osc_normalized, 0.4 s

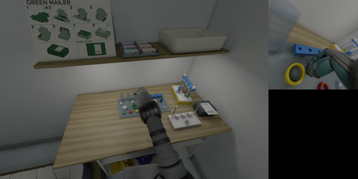R 667 -29 23, 0 0 -100, 73 -69 0, 18, tips 13 23 105, 18 53 106, 4 54 105. Base. Camera 25 150 709, 76 -8 -64, -10 -99 0

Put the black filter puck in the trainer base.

[0.000, -0.001, 0.018, 0.000, 0.000, 0.000, 1.00, 0.004, 0.047, -0.017, -0.004, -0.031, -0.014, 0.000, -0.014, -0.011, 0.000, 0.000, 0.000]
